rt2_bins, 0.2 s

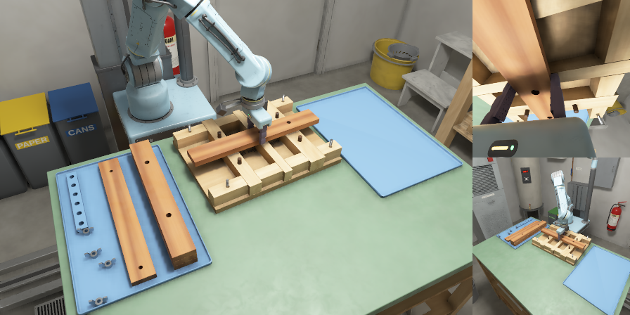R 438 226 84, 1 0 -100, -100 -6 -1, 57. Base. Camera 1234 -187 821, -66 30 -69, 41 91 0

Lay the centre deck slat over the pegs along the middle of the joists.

0 128 127 123 128 128 128 15 128 128 128
